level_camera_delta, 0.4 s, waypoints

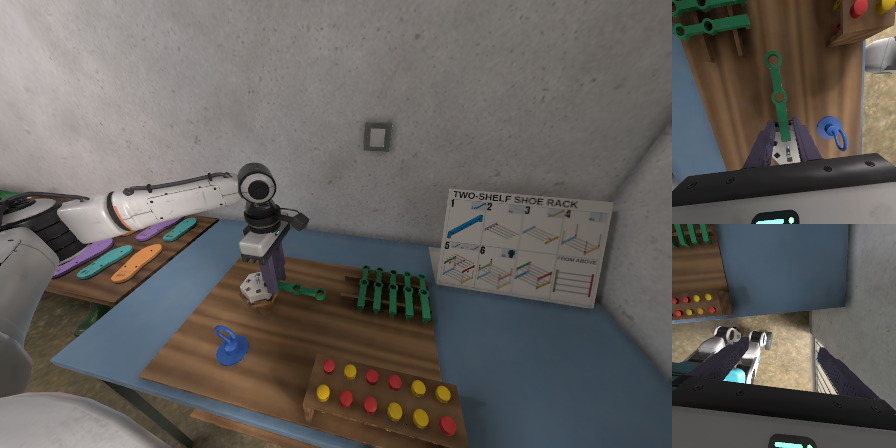R 393 232 -16, 0 100 0, 90 0 -44, 128. L -145 420 380, 0 100 0, -22 0 -98, 33. Base. Camera 552, 0 55 84, 100 0 0

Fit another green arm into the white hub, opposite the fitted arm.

L535472505500472500500 B500500500
